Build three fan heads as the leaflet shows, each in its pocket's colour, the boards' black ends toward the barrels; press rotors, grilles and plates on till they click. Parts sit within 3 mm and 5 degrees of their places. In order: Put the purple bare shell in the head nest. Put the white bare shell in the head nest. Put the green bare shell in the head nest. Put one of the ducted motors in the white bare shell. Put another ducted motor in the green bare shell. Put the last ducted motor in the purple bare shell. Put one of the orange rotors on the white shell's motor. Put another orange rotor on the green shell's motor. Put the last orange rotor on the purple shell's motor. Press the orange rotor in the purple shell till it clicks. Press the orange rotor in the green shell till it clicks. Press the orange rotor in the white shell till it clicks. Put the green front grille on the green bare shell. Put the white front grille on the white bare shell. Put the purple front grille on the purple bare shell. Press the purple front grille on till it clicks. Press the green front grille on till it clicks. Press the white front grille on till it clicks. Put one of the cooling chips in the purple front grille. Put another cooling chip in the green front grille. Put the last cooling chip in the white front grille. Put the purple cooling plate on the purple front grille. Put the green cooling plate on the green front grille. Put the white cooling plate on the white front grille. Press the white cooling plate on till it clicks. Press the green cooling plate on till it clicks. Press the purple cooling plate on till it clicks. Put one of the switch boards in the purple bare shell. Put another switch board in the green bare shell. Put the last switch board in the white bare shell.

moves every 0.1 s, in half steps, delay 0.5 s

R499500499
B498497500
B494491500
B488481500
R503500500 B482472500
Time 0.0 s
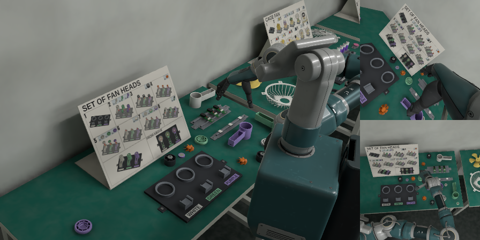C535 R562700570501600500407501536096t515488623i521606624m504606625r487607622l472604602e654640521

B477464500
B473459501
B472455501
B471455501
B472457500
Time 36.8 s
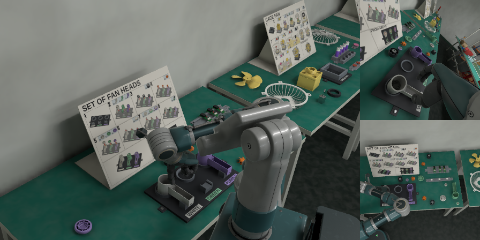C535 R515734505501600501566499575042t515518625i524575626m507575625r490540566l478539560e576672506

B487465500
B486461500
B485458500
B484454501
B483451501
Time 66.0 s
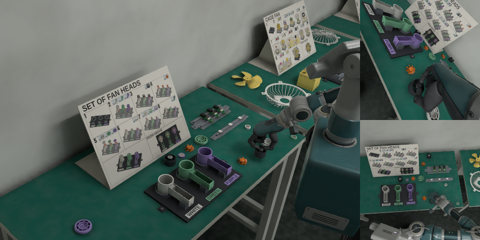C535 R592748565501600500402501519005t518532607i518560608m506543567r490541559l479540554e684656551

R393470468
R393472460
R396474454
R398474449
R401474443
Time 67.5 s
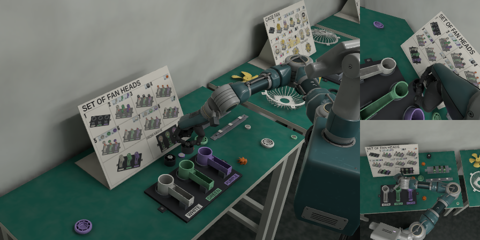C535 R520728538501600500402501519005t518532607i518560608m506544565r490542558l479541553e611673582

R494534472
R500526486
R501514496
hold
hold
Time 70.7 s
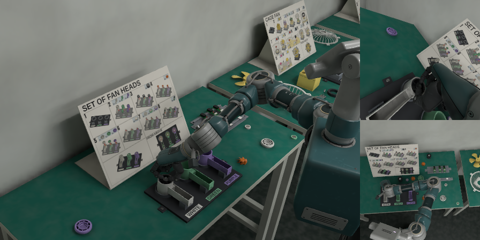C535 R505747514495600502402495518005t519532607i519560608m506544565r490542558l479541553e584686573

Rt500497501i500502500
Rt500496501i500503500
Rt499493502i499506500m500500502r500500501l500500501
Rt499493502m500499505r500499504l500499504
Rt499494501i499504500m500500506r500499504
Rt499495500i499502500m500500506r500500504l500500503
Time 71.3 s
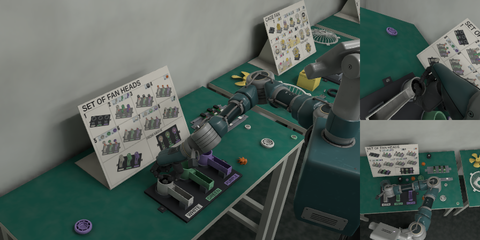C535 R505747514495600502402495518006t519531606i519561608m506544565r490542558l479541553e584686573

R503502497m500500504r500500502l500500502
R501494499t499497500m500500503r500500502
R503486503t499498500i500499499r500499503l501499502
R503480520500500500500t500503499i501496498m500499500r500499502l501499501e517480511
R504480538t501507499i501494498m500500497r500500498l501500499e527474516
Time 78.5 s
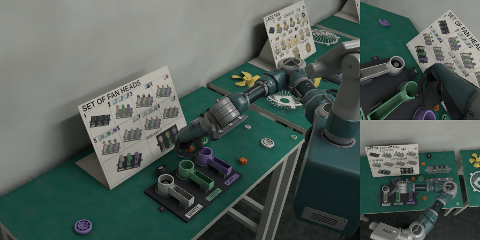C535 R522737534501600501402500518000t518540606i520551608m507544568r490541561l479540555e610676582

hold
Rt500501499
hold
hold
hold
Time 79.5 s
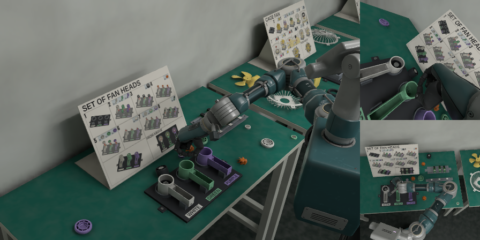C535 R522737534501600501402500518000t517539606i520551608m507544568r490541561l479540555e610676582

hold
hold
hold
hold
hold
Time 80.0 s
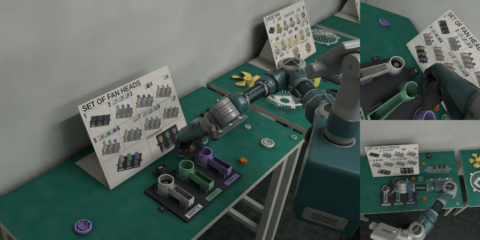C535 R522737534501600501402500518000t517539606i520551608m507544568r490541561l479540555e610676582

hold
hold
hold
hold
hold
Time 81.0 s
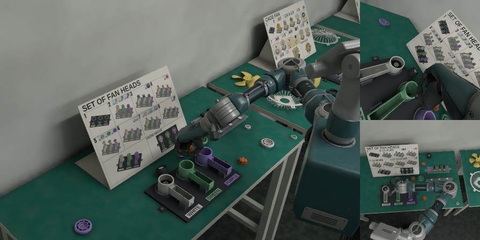C535 R522737534501600501402500518000t517539606i520551608m507544568r490541561l479540555e610676582

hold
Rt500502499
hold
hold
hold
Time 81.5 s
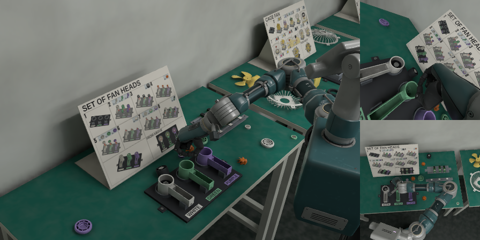C535 R522737534501600501402500518000t517539606i520551608m507544568r490541561l479540555e610676582

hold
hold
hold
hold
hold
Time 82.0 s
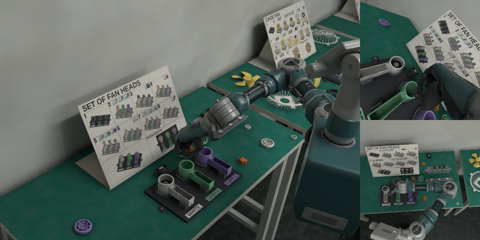C535 R522737534501600501402500518000t517539606i520551608m507544568r490541561l479540555e610676582

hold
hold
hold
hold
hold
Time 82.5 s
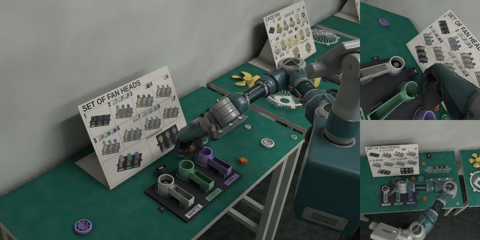C535 R522737534501600501402500518000t517539606i520551608m507544568r490541561l479540555e610676582

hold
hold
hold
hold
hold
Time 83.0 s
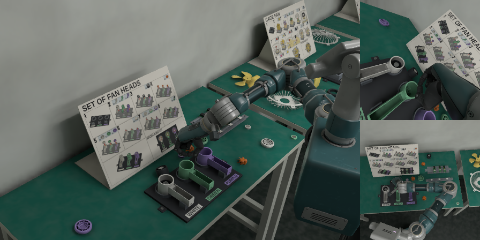C535 R522737534501600501402500518000t517539606i520551608m507544568r490541561l479540555e610676582

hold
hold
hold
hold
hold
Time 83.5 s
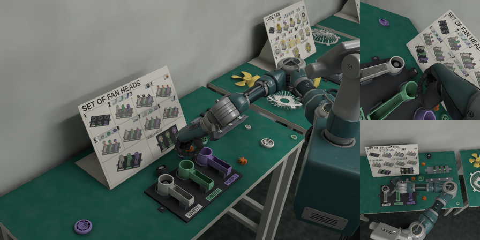C535 R522737534501600501402500518000t517539606i520551608m507544568r490541561l479540555e610676582

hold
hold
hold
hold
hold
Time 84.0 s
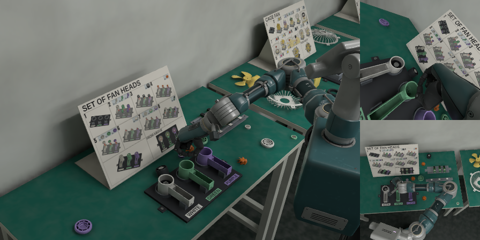C535 R522737534501600501402500518000t517539606i520551608m507544568r490541561l479540555e610676582

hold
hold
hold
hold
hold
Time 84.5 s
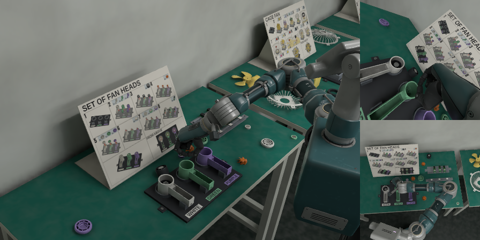C535 R522737534501600501402500518000t517539606i520551608m507544568r490541561l479540555e610676582

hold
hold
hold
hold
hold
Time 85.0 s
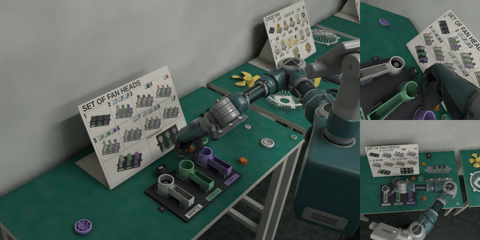C535 R522737534501600501402500518000t517539606i520551608m507544568r490541561l479540555e610676582

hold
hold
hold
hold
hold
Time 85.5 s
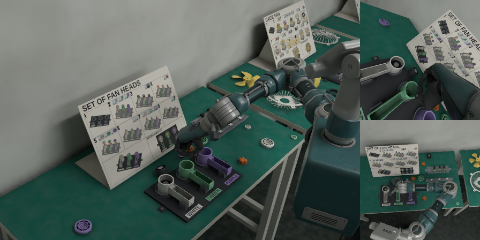C535 R522737534501600501402500518000t517539606i520551608m507544568r490541561l479540555e610676582

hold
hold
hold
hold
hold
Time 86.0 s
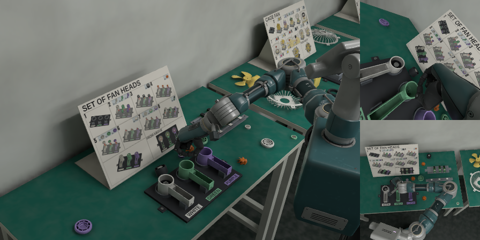C535 R522737534501600501402500518000t517539606i520551608m507544568r490541561l479540555e610676582

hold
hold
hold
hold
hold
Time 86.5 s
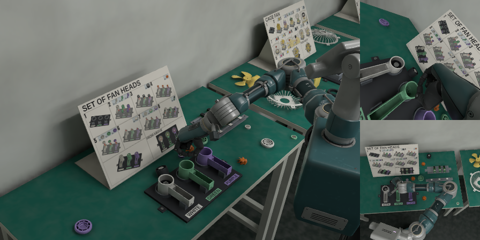C535 R522737534501600501402500518000t517539606i520551608m507544568r490541561l479540555e610676582

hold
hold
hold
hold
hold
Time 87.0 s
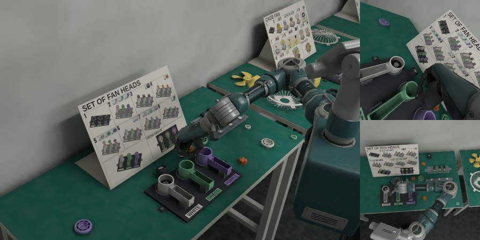C535 R522737534501600501402500518000t517539606i520551608m507544568r490541561l479540555e610676582

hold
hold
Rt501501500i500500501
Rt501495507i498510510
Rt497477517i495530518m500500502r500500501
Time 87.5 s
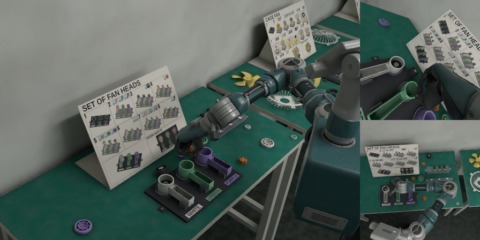C535 R522737534501600501402500518000t517539606i520551608m507544568r490541561l479540555e610676582

Rt498458517i496544514m500500505r500500502l500500502
Rt499461509i498538504m500500505r499500503l500498503
Rt501475501i500520499
Rt499488498i500508498r500500502l500499503
Rt499494499i500505499r500500502
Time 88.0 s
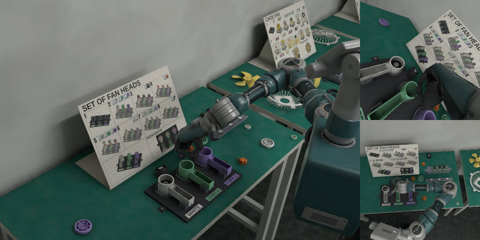C535 R522737534501600501402500518000t518536611i518558616m507544569r490541561l479540555e610676582

hold
Rr500499501
hold
hold
R499498496501496501500t500505501i500495501
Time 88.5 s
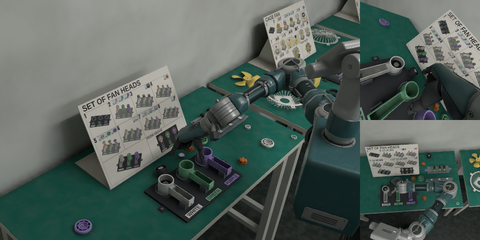C535 R522737534501600501402500518067t516490624i515602625m507544574r490541564l478539559e610676582

R496496496504490504500t499511501i500489501
R492494497506484506500t500515501i500489501
R489494497507478507500t500512500i500492499
R484492496510470510500t500510500i500492499
R482490496513462513500t500505500i500496500l501500499
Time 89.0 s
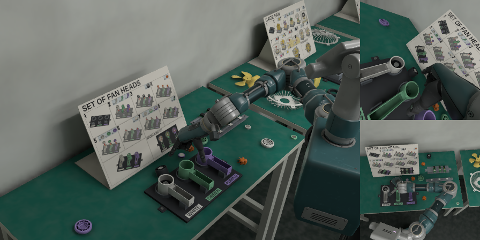C535 R522737534501600501402500518070t516488623i515604624m507544574r490540566l478539560e610676582

R476488496517456514500i500499500l501500500
R472488497521450516500t500502500i500497500
R469490494524446516500t500510500i501489500m500500498r500500498l500501498
R469490494527444513500t500501500i500499500m500500501r500500501l500501500e489482500
R469494494531444511500r500500501
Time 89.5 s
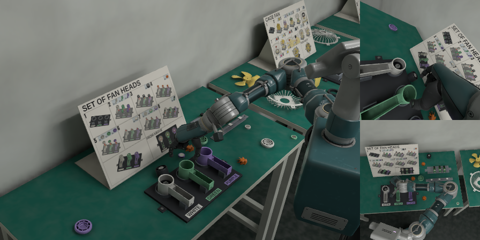C535 R519735533494600507400494498043t515507624i515586625m507544574r490540566l478539560e610676582

R467498496532446510500l500500501
R470512496531450509500
R473522496528456506500
R482536496521470504500
R490542496514482503500
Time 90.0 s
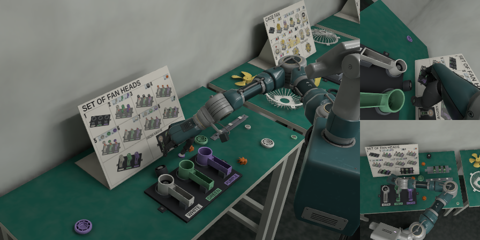C535 R511733533478596519411488456033t515514625i516580626m507544573r490540565l479539559e610674582

R497538497507492501500
R500526497
hold
hold
hold
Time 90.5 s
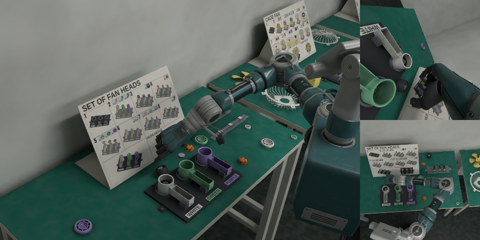C535 R503738534461587530437499422039t515510625i515584626m507544575r490540566l478539560e602672581

hold
R500508497500498500500
R500518497
R501530496
R501534496
R501534499
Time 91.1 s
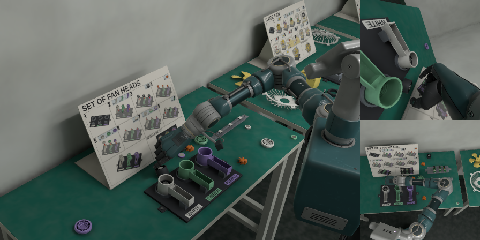C535 R503743533460586531439501421039t515510625i515584626m507544575r490540566l478539560e601674580

R501528499
R501520499
R503514497
hold
R500502497
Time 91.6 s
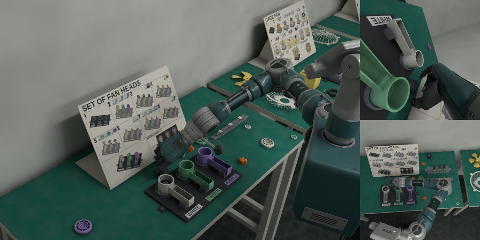C535 R503749533460587531440501420039t515510625i515584626m507544575r490540566l478539560e600677580

hold
hold
Rt500503500i500498500
Rt500506500i500495500
hold
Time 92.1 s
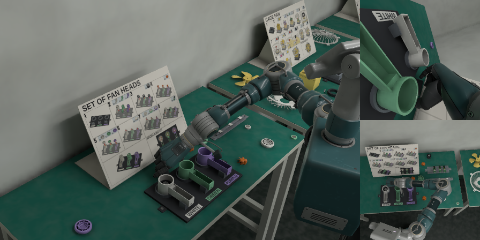C535 R503753533460586531440501420039t515510625i515584626m507544575r490540566l478539560e599680580

Ri500495500
Rt500503500i500495500
Rt500503500i500495500
Rt500504500i500495500
Rt500504500i500495500
Rt500501500i500497500
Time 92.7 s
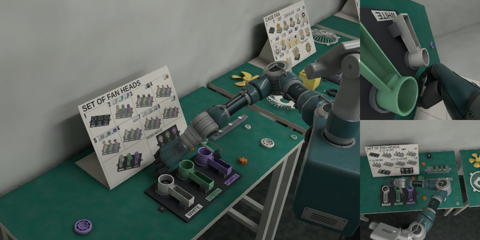C535 R503753533460587531440501420032t515514625i515580626m507544575r490540566l478539560e599680580

Rt500504499i500496499m500500499r500500499
Rt500508498i501492498m500500497r500500497l501500498
Rt500510498i501490498
R503498497t500511498i501490498m500500497r500500497l501500497
R503490497m500500497r500500497e497488500
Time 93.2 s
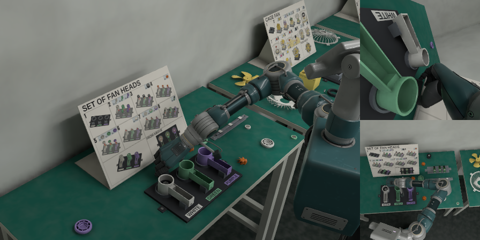C535 R503753533460587531440501420025t515518625i515574626m507544575r490540566l478539560e599680580

R501482496t501510499m500500497r500500497l500500498
R499470496m500500497r500500497l500500498
R496464493497502497500
R482466484487506493500m500500497r500501497l500501498
R468474473475510489500
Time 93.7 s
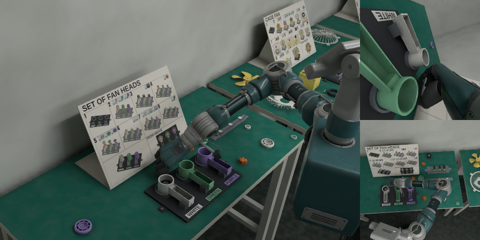C535 R503753533460587531440501420024t515519624i515572625m507544571r490540563l479540557e599680580

R459482462465512484500m500500497r500501498l500501498
R456486453460514480500
R456490445455518474500
R459492439449520471500m500501498r500501499l500501499
R462494433448520467500
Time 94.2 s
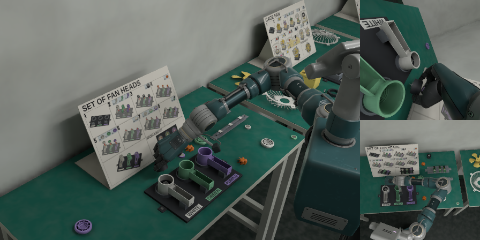C535 R500746531464589526438498422024t515519624i515572625m507544566r490540559l479540554e598675580

R466498432446518463500
R471500428445516462500r499501499e449544466
R478504426446516460500e456548464
R483504426449514460500e459552462
R489508426451512459500e462558459
